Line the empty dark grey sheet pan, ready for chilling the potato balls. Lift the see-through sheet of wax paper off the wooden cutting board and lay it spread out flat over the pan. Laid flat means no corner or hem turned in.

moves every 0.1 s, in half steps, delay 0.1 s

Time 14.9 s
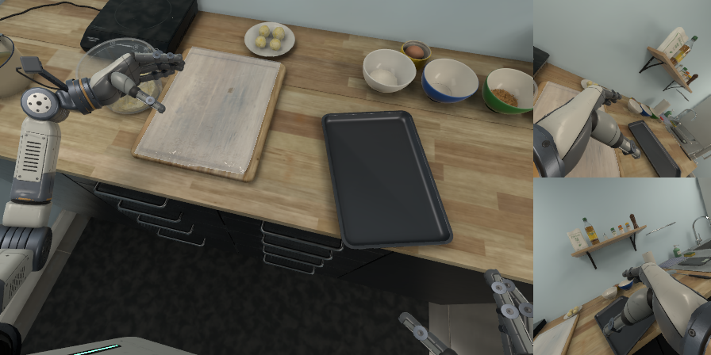C564 R554595251470527591582459540096t515488623i521606624m504606625r487607622l472604602e497622169 L450601352596519481479511403096t515512623i521394624m504394625r487393622l472396602e386623277

hold
R500506500 L500506500
R500518500e500518500 L500518500e500518500
R500536500e500536500 L500536500e500536500
R500548500e498546502 L500548500e500546498
R500550500e496546502 L500550500e502546498
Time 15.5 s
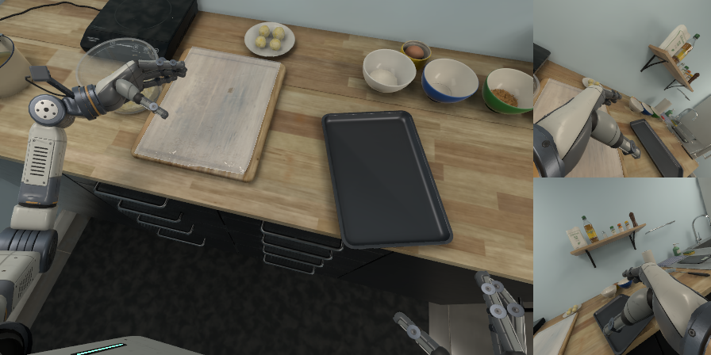C564 R554601251470527591582459540096t515488623i521606624m504606625r487607622l472604602e497626169 L450606352596519481479511403096t515512623i521394624m504394625r487393622l472396602e386627277

R500548500e498544502 L500548500e502544498
R500544500e500542500 L500544500e500542500
R500534500e504538498 L500534500e498538502
R500520500e507528493 L500520500e497530504
hold
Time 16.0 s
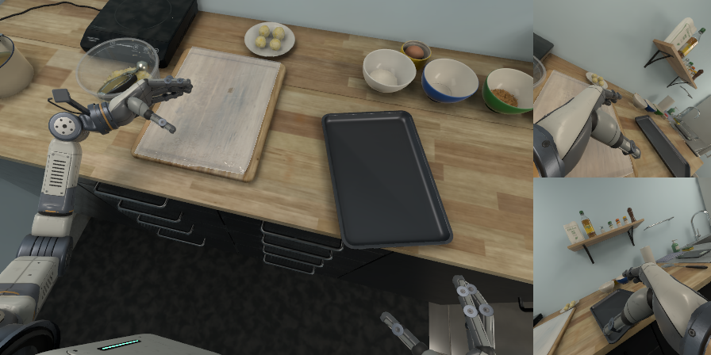C564 R554613251470527591582459540096t515488623i521606624m504606625r487607622l472604602e496638170 L450618352596519481479511403096t515512623i521394624m504394625r487393622l472396602e386639277

hold
hold
hold
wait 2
Ri501500500r500492501l500499501
Ri502500500m501500500r500462496l502480507
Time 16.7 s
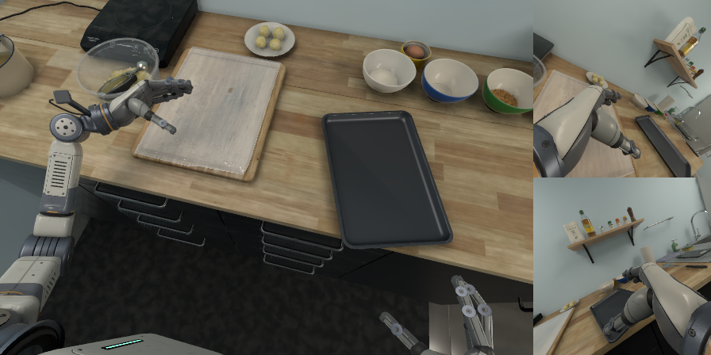C564 R554613251470527591582459540096t515488623i521606624m504606625r487606622l472604602e497640169 L450618352596519481479511403096t515512623i521394624m504394625r487393622l472396602e386641277

Rm502500500r502437471l505448498
Ri502500500m502500500r502447450l507438471
Rr502475452l505460452
Rl502487464
Rr501500492l500500483
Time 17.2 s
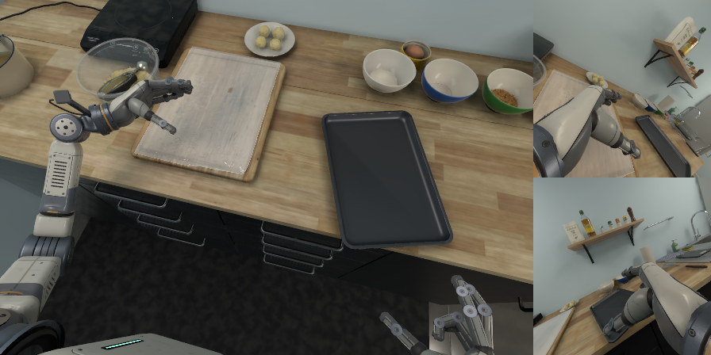C564 R554613251470527591582459540096t515488623i524605624m506606625r489540571l479538569e497640169 L450618352596519481479511403096t515512623i521394624m504394625r487393622l472396602e386641277

Rr501500498
R502500516t500511501i500485501m500488500r500500498l501501497 L489498491
R506500546498498498500t500512501 L470498473500498500500
R507500576494496499500t500514501i500488500m500488500 L450496456500494500500
R506500598492494497500t500512500i500489500m500488500 L436494443500494500500
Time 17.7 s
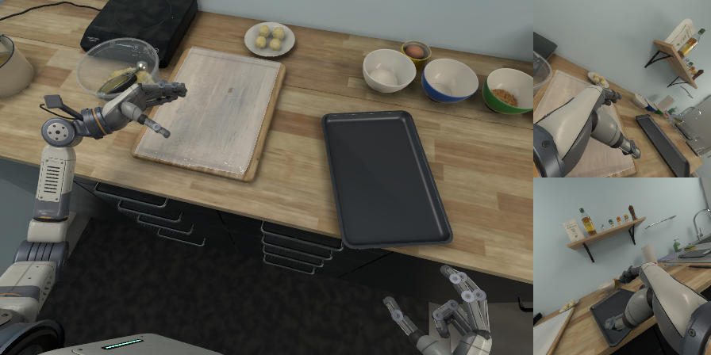C564 R555613258469529591582459541080t515498624i524591626m506595625r490540566l479539560e501640169 L445618348597519483480511403096t515512623i521394624m504394625r487393622l472396602e384641274

R502500609491494495500t500513500i500488500m500488500 L430494436500494500500
R496498611491492495500t500512500i500488500m500488500e621488533 L427494435500494500500
R487498608489492495500t500511500i500495500m500488500e609502563 L427494435500494500500
R482500611487492494500t500503500i500495500m500495500 L425494435500494500500
R479502607485492492500t500502500m500495500 L428496437500496498500
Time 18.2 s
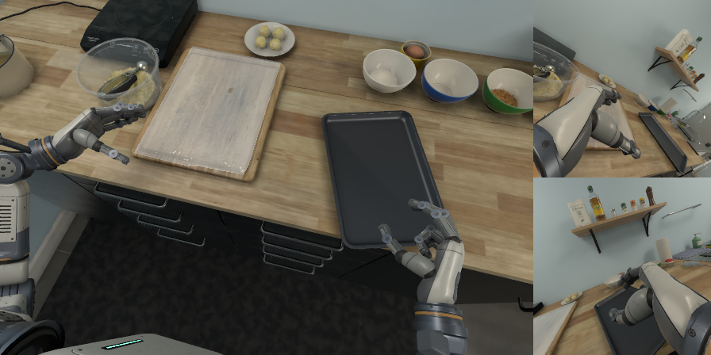C564 R554613286463538585576460551046t515516625i524577626m506577625r490540566l479539560e531637175 L426616331598519490488511401096t515512623i521394624m504394625r487393622l472396602e372643255

R473502608485490492500t500499500i500499500m500499500 L427494435500496498500
R469504605485490492500t500506499i500497499m500496499r500500499l500500499 L434494440500496500500
R462506601483490492500t500503500i500499500m500499500r501500500 L445496450500496500500
R456506600481490492500t500506499i500497499m500497499r500500499 L462498467
R454508597481490492500t500500501i500501500m500501500r500500501 L482500486
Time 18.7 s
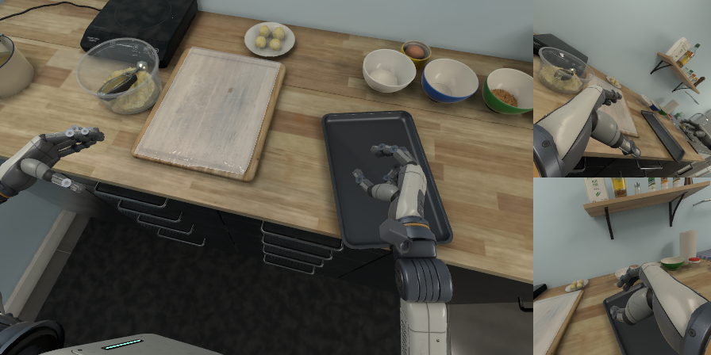C564 R545615315457552574568464564039t515520624i524573625m506574625r490540566l479539559e552636203 L409615316598519495493511401096t515512623i521394624m504394625r487393622l472396602e370644238

R449510595483488492500t500499500l500500501
R443510592483488492500
R435510591481486492500
R430512587479486491500
R426514584479484491500
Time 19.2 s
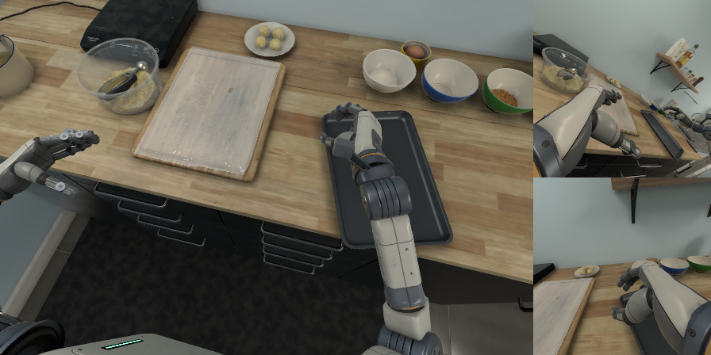C564 R529618340453567558556472578040t515519624i524574625m506574625r490540566l479539560e554631234 L408615316598519495492511401096t515512623i521394624m504394625r487393622l472396602e370644237

R423516578479484491500
R419520577477482491500
R414522573476482489500
R410526570476482489500
R409530564474482489500
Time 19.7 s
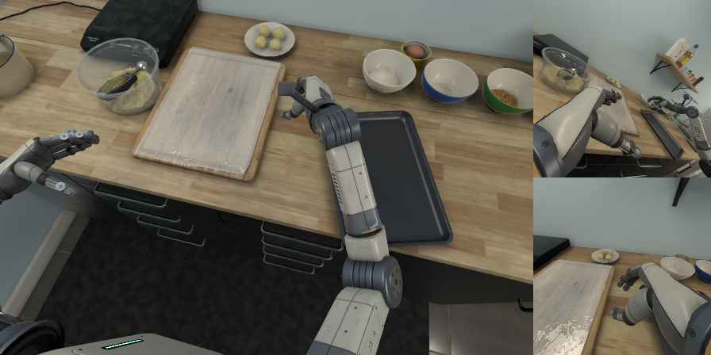C564 R507623359453581534540485590040t515519624i524574625m506574625r490540566l479539560e541623261 L408615316598519495492511401096t515512623i521394624m504394625r487393622l472396602e370644237

R418528553474482489500
R434524538479484491500
R455518524487488494500
R479508509
hold
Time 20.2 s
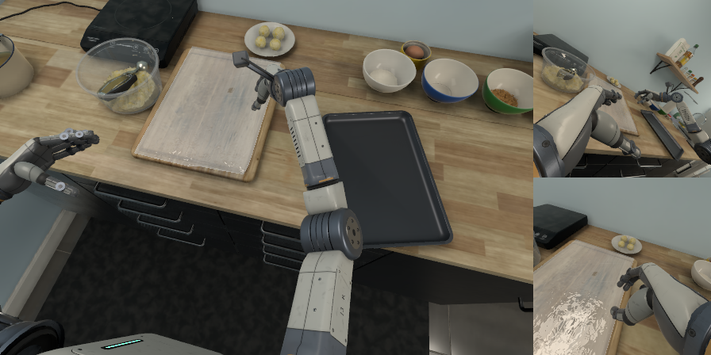C564 R490630369456589512526500597040t515519624i524574625m506574625r490540566l479539560e523611277 L408615316598519495492511401096t515512623i521394624m504394625r487393622l472396602e370644237

hold
hold
R488520503494500487500
R477538507493500473500
R473544507492500467500
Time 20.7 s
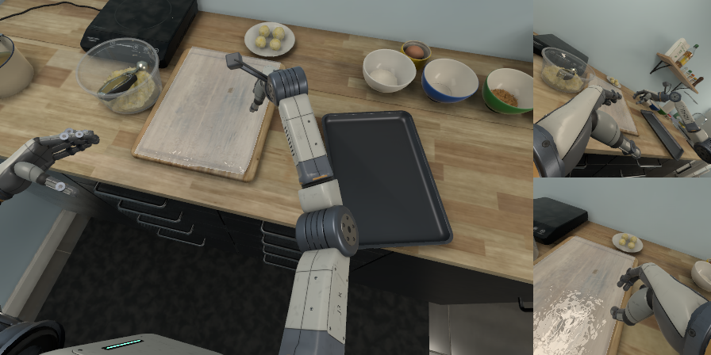C564 R488633370462592510526500597040t515519624i524574625m506574625r490540566l479539560e521610278 L408615315598519495492511401096t515512623i521394624m504394625r487393622l472396602e370644237

R478540505492500467500e462476515
R484538502492500467500e462472515
R488532503492502471500e457472511
R490528503493502473500e453474508
R494524503495500476500e457478507
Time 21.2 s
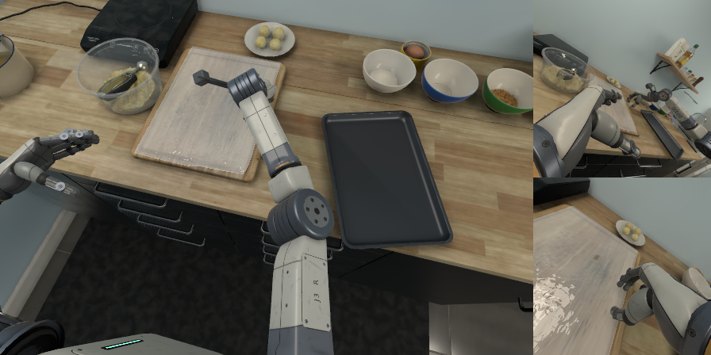C564 R484644370491600503527500596040t515519624i524574625m506574625r490540566l479539560e510604282 L408615316598519495492511401096t515512623i521394624m504394625r487393622l472396602e370644237

R498524502498500486500e474490503
R500526500500500496500e492500501
R500528500
R502522500
R500512498
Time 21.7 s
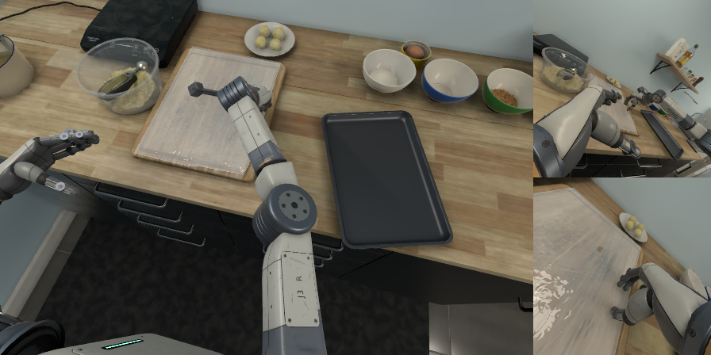C564 R484651371500600501526499596040t515519624i524574625m506574625r490540566l479539560e503602283 L408615316598519495492511401096t515512623i521394624m504394625r487393622l472396602e370644237

hold
hold
R500508500t500504500i500496500m500496500
R500510500502500500500
Ri500496500m500496500e508500501
Rt501504500i500496500m500496500
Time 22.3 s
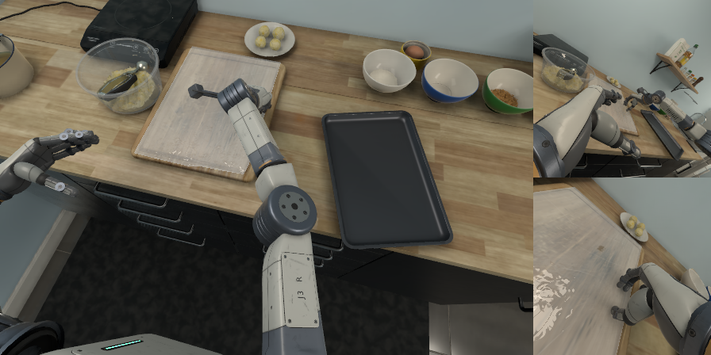C564 R484651370500600501526499597036t514520624i524571625m506571625r490540566l479539560e504602282 L408615315598519495492511401096t515512623i521394624m504394625r487393622l472396602e370644237

Ri500496500m500496500
Rt501504500i500496500m500496500
Rt501499500i500496500m500496500e502500502
R502510502i500496500m500496500
Ri500496500m500496500
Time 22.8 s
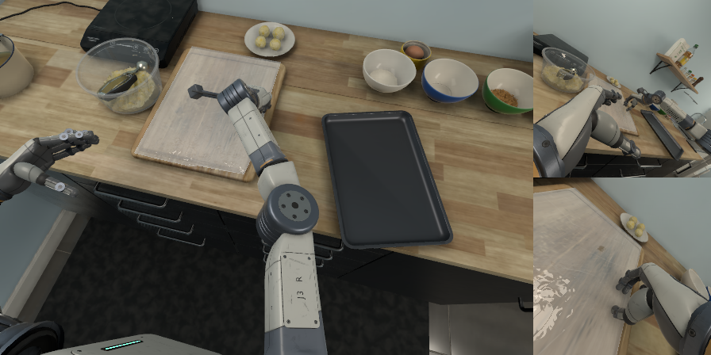C564 R484651370500600501526499597029t514521624i524565625m506566625r490540566l479539560e505601283 L408615315598519495492511401096t515512623i521394624m504394625r487393622l472396602e370644237

R502510502i500496500m500496500
Ri500496500m500496500
Ri500496500m500496500
Ri500496500m500496500
Ri500496500m500496500
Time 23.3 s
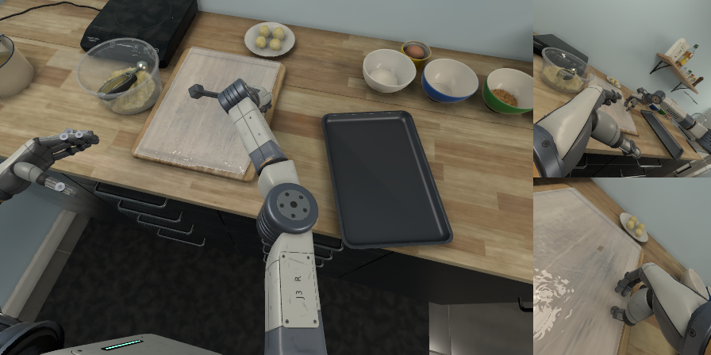C564 R484652371500600501526499597024t515520624i524559625m506559625r490540566l479539560e504601283 L408615315598519495492511401096t515512623i521394624m504394625r487393622l472396602e370644237

R500508500i500495500m500496500
R500504500i500495500m500496500
R502502500i500495500m500496500
R502500500i500495499m500495500
R500492500i500495499m500495500
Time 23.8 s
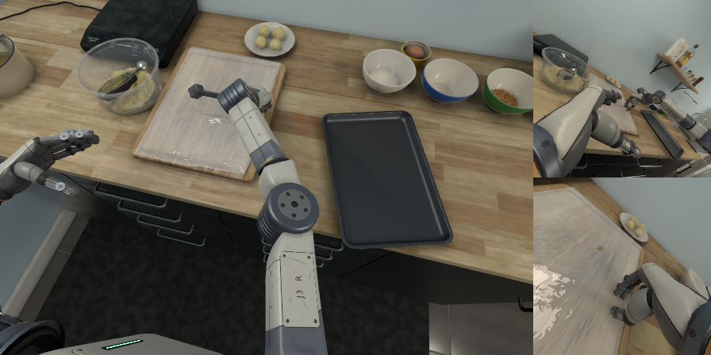C564 R484652371500600501526499597017t515520624i524552626m506552625r490540566l479539560e505601283 L408615316598519495492511401096t515512623i521394624m504394625r487393622l472396602e370644237

R500484500502500500500i500496499m500495500
R500470502t500508500i499499500m500499499r500500499l500500499
R500458502502500502500t501517498i498496499m500496497r500500497l500500498e514472500
R498444500505500505500t500508500i500499500m500499500r500500499l501500500e525462503
R502442498t500506501i500503501m500503502r500500501
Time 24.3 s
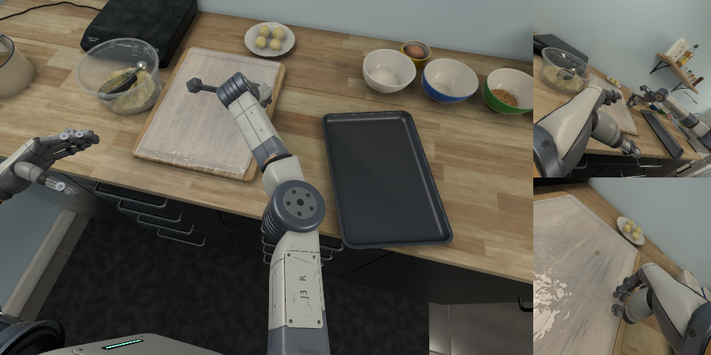C564 R484645371500600503526497597005t515527624i523547625m506547624r490540565l478539559e507598283 L408615316598519495492511401096t515512623i521394624m504394625r487393622l472396602e370644237

R502462498t499503501m500504502l500500501
R500486500500500502500t499505501
Rt500507500
Rt500507500
Rt500499500i501510501m500509500
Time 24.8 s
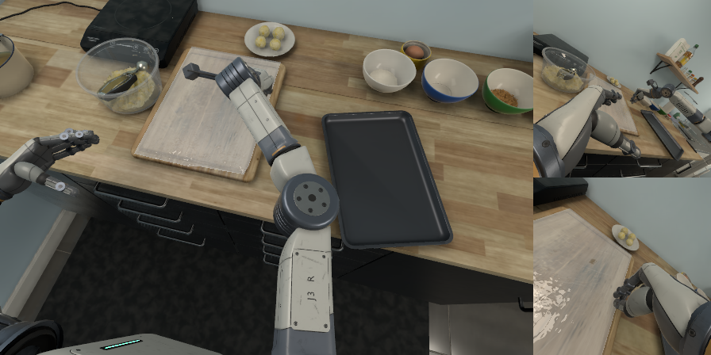C564 R484637370497600504526496596000t515536625i523548625m506550626r490540566l478539560e511593283 L408615316598519495492511401096t515512623i521394624m504394625r487393622l472396602e371643237

R498502500t500485500i502520501m500517500
R498504500t500475499i502528500m500528500
R500508500500500498500i500520500
R500510500i499514499
R500512502t500496500
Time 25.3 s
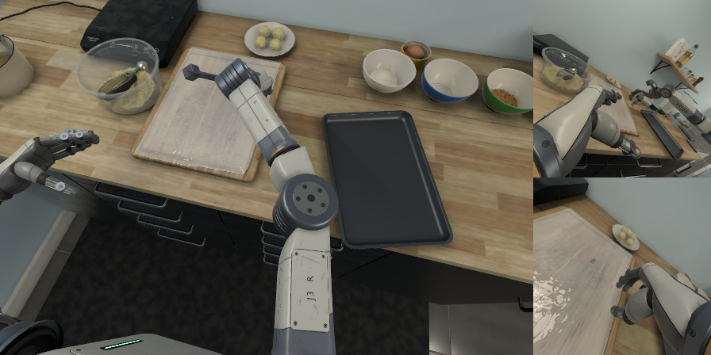C564 R484638370498600504526496596046t515516624i524576626m506578626r490540566l478539560e510594283 L408615316598519495492511401096t515512623i521394624m504394625r487393622l472396602e370643237

R500514502498500500500m500502500
R498516500498500498500i500501500m500501500
R498516500
R498516500
R500518500498500498500
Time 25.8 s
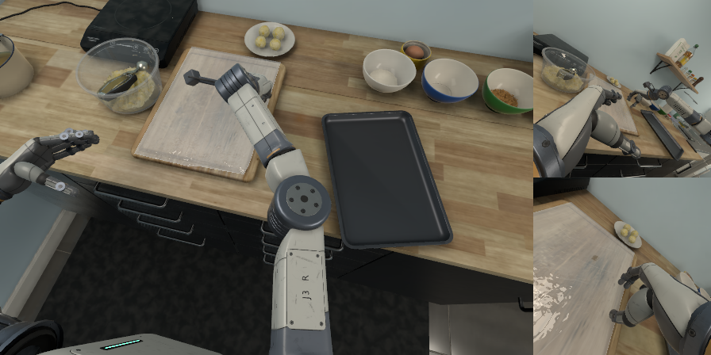C564 R484642371499600503526497596052t515513624i524580625m506580626r490540566l478539560e508595283 L408615316598519495492511401096t515512623i521394624m504394625r487393622l472396602e370643237

R498518500
R498518500
R498516500500500498500
R498516500
R500518500
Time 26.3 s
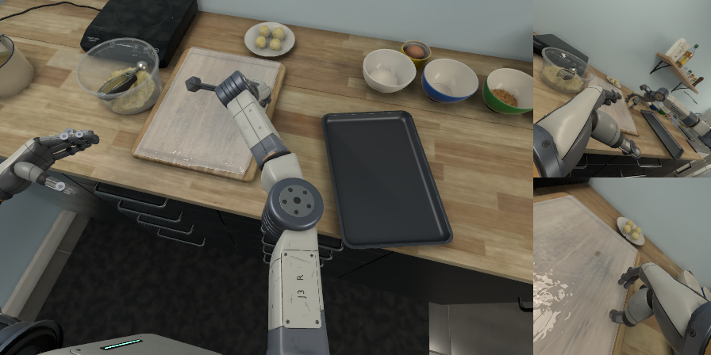C564 R484647371500600502526498596052t515513624i524580625m506580626r490540566l478539560e506597283 L408615316598519495492511401096t515512623i521394624m504394625r487393622l472396602e370643237

R502518502
R500516502
R498516500
R500514500
R500512500
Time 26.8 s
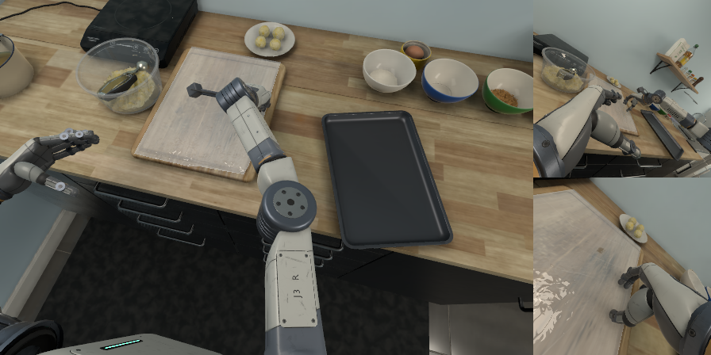C564 R483651371500600502526498596052t515513624i524580625m506580626r490540566l478539560e504599283 L408615316598519495492511401096t515512623i521394624m504394625r487393622l472396602e370643237

R500512500498500500500
hold
R502512500
hold
hold
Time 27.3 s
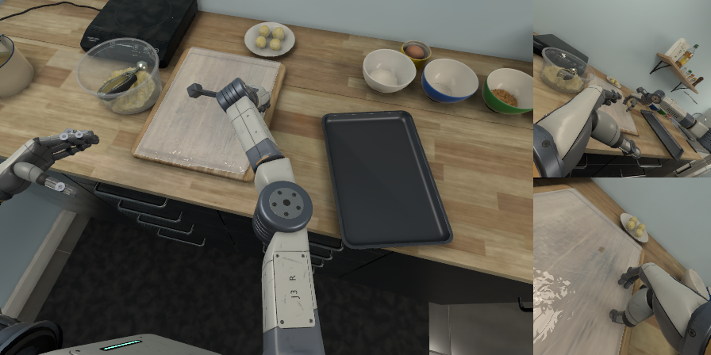C564 R483652371500600501526499597052t515514624i524580625m506580626r490540566l478539560e503599283 L408615315598519495492511401096t515512623i521394624m504394625r487393622l472396602e371643237

R502514500t500505500i500495500m500495500
R502516500
R502518500i500495500m500495500
R502518502i500496500m500496500
Rt501505500
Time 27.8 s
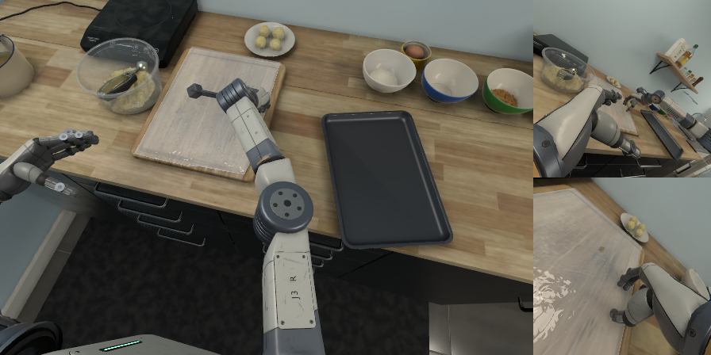C564 R483652371499600501526499597045t514515624i524574625m506574626r490540566l478539560e502599283 L408615315598519495492511401096t515512623i521394624m504394625r487393622l472396602e371643237

hold
Rt501506500i500498500m500497499
Rt502517498i499493499m500492498r500500497l501500498
Rt503527494i499488497m500488496
Rr500500497l501500497
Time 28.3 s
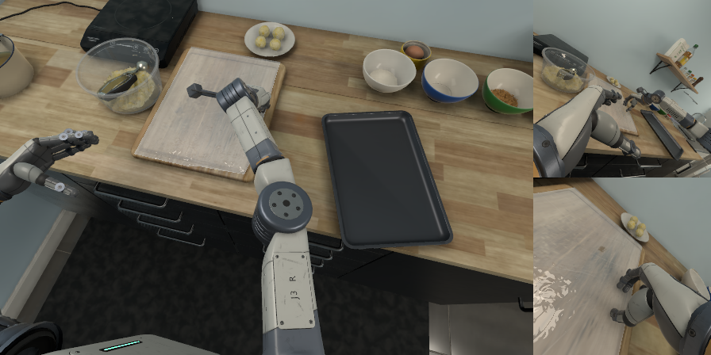C564 R483652370499600500526500597034t514519624i523568625m506568624r490540565l479539559e502599283 L408615315598519495492511401096t515512623i521394624m504394625r487393622l472396602e371643237

Rt500496501i501506501m500507502r500500502l500500501
Rt498483504i501512503r500500502
R502510498i501515504
Rt499485503i501512502m500506501r500500501l500500501
Rt499486503i501510502m500504501
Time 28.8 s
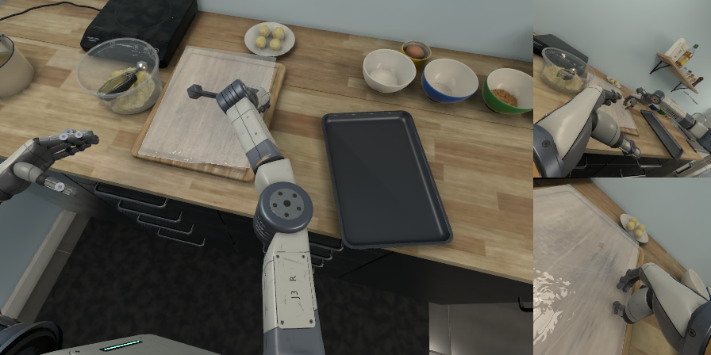C564 R483652371500600502526498597027t515528623i523570625m506571625r490540565l479539559e503600283 L408615315598519495492511401096t515512623i521394624m504394625r487393622l472396602e370643237

Rt499486503i501509501
Rt499485502m500500501
Rt498485502i500499500m500499500
Ri500495499
Rt498486501i499494499
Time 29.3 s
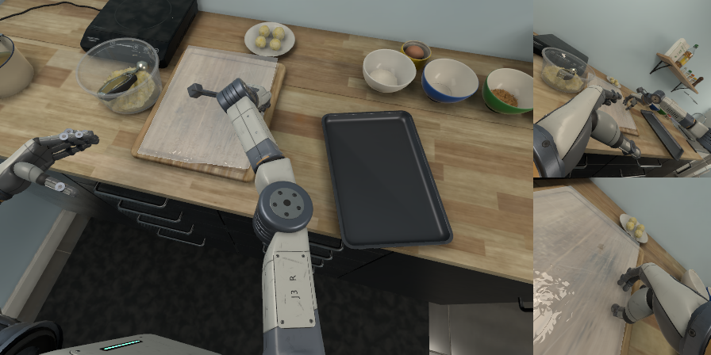C564 R483652371500600502526498596038t515523624i524578626m506573626r490540566l479539560e503599283 L408615315598519495492511401096t515512623i521394624m504394625r487393622l472396602e371643237

hold
Rt499481500i500504500m500506500
R500516496t499479499i500507500m500507500
R499514494t499479499
R499512490498500498500
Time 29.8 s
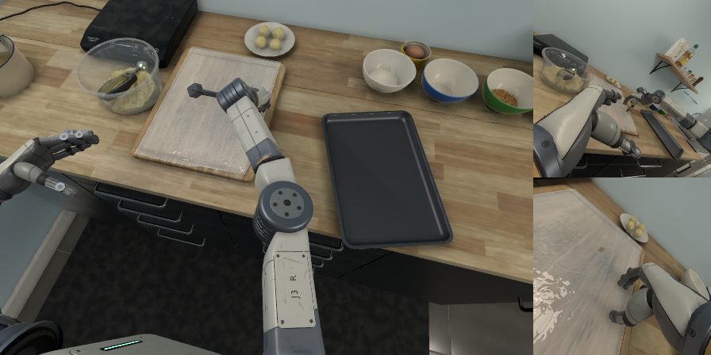C564 R483652371500600501526499596055t514509624i524579625m506579626r490540566l479539560e503599283 L408615315598519495492511401096t515512623i521394624m504394625r487393622l472396602e371643237

R499512488t501494499i500499500m500498499
R496510486498500500500t502513500i500493499m500495499r500500498l500500499
R496510482496500502500t502529499i499488499m500489498r500500497l501500497
R496510480t502535497i499485498m500487497
R498510482496500500500t502527496i499489498r500500497l501501497
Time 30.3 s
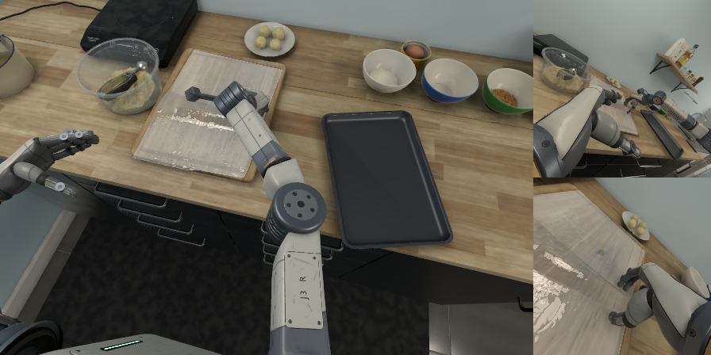C564 R482652367499600500526501597041t515516624i523572624m506571624r490540564l479539558e508600283 L408615315598519495492511401096t515512623i521394624m504394625r487393622l472396602e370643237

R498504486t501510498i500493499m500493499r500500497
R499494492t500494501i501499501m500498502r500500497l500500498
R500486500t499485503i501503502m500502503r500500497l500500498
R503482510t499489503i501502502m500502503r500501499
R504488520i500500501m500500501r500501501l500500501
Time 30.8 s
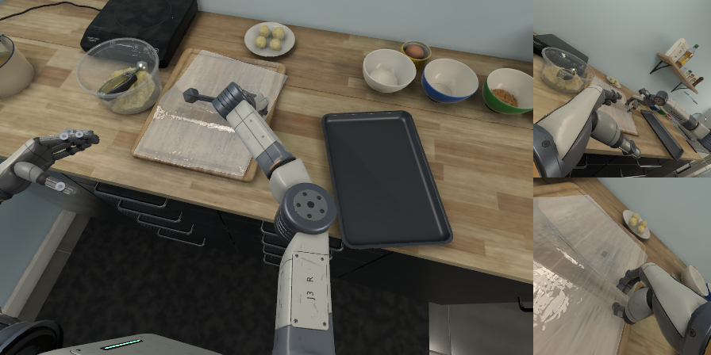C564 R482650366499600498526502596029t515522624i524566625m506565625r491540559l479540554e510600282 L408615316598519495492511401096t515512623i521394624m504394625r487393622l472396602e370643237

R507496525r499501503l500500503
R506506519t500493500i500514500m500514500r499500506l500499505
R503514512t500493500i500515500m500516500
R500520504502500500500t500494500r500499503
R500518502r500500501
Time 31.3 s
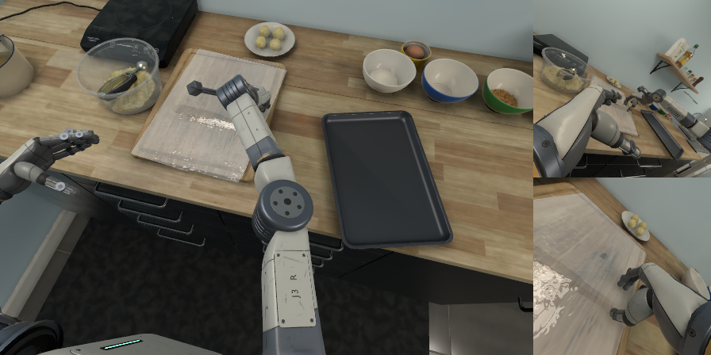C564 R483651370499600498526502597048t515515625i524578625m506578625r490540565l478539559e502599283 L408615316598519495492511401096t515512623i521394624m504394625r487393622l472396602e370643237

R500512500i500502500
hold
hold
Rt501499500i501503501m500502501
Rt501506500i500495501m500495501
R502514498t501512500i500489500m500489500
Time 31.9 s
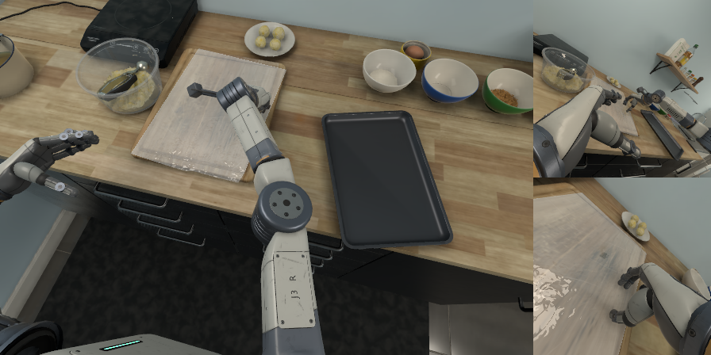C564 R483652370499600499526501597049t515514624i523578626m506579625r490540566l478539559e502599283 L408615315598519495492511401096t515512623i521394624m504394625r487393622l472396602e371643237

R502516498t500505500i500495500m500495500
Rt501512498i500494499m500495499r500500499l501500499
Rt502522495i499489498m500491497r500500497l501500497
Rt502529491i499485496m500487495
Rt502523493i499486497m500489497r500500497l501500497
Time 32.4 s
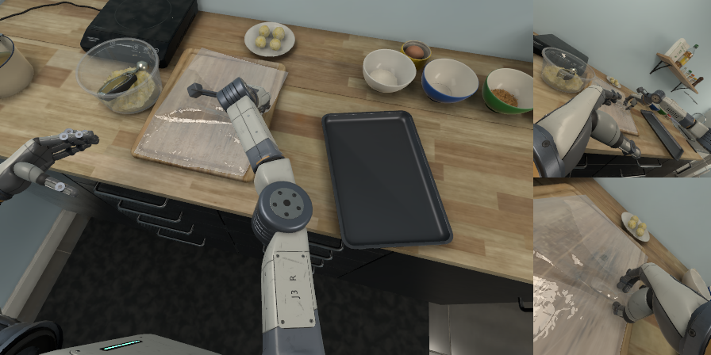C564 R483652370499600500526501597011t516538620i523564624m506564622r490540563l479539557e502600283 L408615315598519495492511401096t515512623i521394624m504394625r487393622l472396602e371643237

Rt501511496i499491498m500493498r500500497l501501498
Rt500501501i500495500m500497501l501501498
Rt499496503i500498501m500499501r500500497l500500498
R500510496t499493504i500500502m500500502l500500498
Rt499493503r500501497l500500498
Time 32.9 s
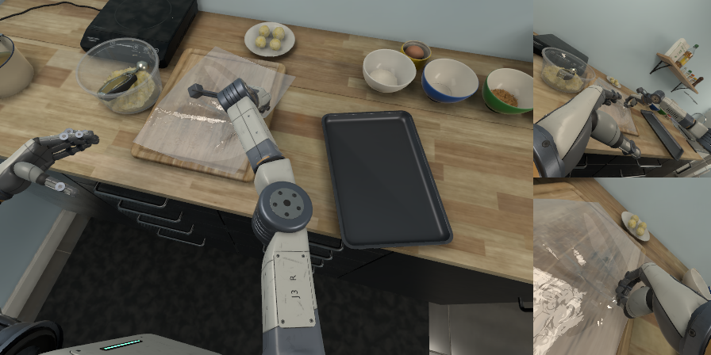C564 R483652370499600500526501597000t516544620i523558623m506559623r490540560l479540554e502600283 L408615315598519495492511401096t515512623i521394624m504394625r487393622l472396602e370643237

Rt499494502i501501501l500501498
Rt500495502i501501501m500500501r500502499l500501499
Rt500496502i501502501m500501501r500501501l500501501
Rt500495502r500500503l500500503
hold
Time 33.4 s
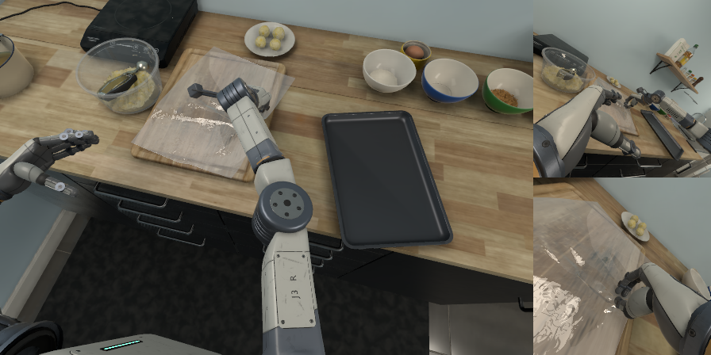C564 R483652370499600500526501597004t516539622i523557624m506559624r490541559l478541553e502600283 L408615315598519495492511401096t515512623i521394624m504394625r487393622l472396602e370643237

Rr500499503l501499503
Rt499496501r500500503
Rt500504499i500498500m500497499r500500502
R500512498t501512496i499494499m500493498r500501499l500500499
R500510498t502516494i499492498m499492497r500500497l500500498
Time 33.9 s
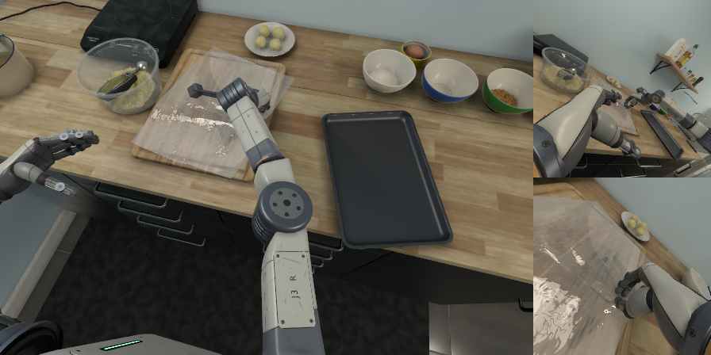C564 R483652370499600500526501597003t516540622i523557624m506558624r490541563l479540556e502600283 L408615315598519495492511401096t515512623i521394624m504394625r487393622l472396602e371643237

R500510496t502514494i499492497m499493497
Rr500500497l500501498
Rt501510496m500493497l500501498
R500506498r499501497l500501498
R500502498i499494498l500501498
